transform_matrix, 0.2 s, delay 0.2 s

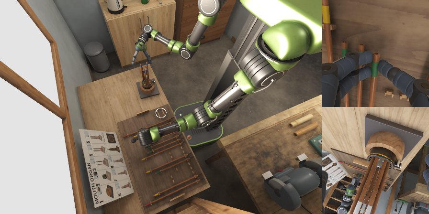R 464 -377 937, 18 66 -73, -90 -18 -39, 126, tips 0 -75 146, 12 74 147, -12 74 147. L 581 214 813, -2 19 -98, 11 -98 -19, 4, tips 0 10 144, 12 -11 146, -12 -11 146. Base. Camera 559 502 1911, -12 -43 -90, -96 28 0
right matrix: 0.389 -0.904 0.179 0.464 -0.731 -0.185 0.657 -0.377 -0.561 -0.386 -0.733 0.937; gripper: 0.126; thumb: 0.000 -0.075 0.146; index: 0.012 0.074 0.147; middle: -0.012 0.074 0.147
left matrix: 0.993 0.114 -0.021 0.581 0.115 -0.976 0.187 0.214 0.001 -0.188 -0.982 0.813; gripper: 0.004; thumb: 0.000 0.010 0.144; index: 0.012 -0.011 0.146; middle: -0.012 -0.011 0.146
base: 0.000 0.000 0.000

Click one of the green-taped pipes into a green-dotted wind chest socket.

right matrix: 0.389 -0.904 0.179 0.464 -0.731 -0.185 0.656 -0.378 -0.560 -0.386 -0.733 0.937
left matrix: 0.993 0.065 0.098 0.583 0.051 -0.990 0.134 0.199 0.105 -0.128 -0.986 0.862; gripper: 0.000; thumb: 0.000 -0.002 0.139; index: 0.012 -0.001 0.142; middle: -0.012 0.000 0.142
